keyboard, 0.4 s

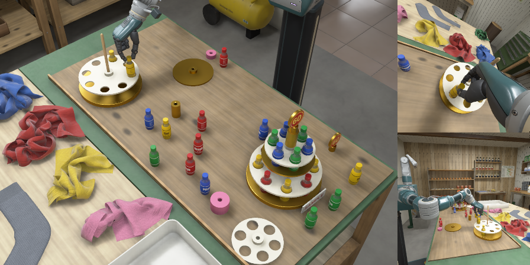R -243 1041 1309, 5 98 -17, -89 -3 -46, 5, tips 16 34 124, 16 62 125, 7 44 65, -10 41 59, -21 41 53. Base. Camera 1193, 0 74 67, 100 0 0

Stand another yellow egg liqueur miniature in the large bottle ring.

> f10 k1 x5
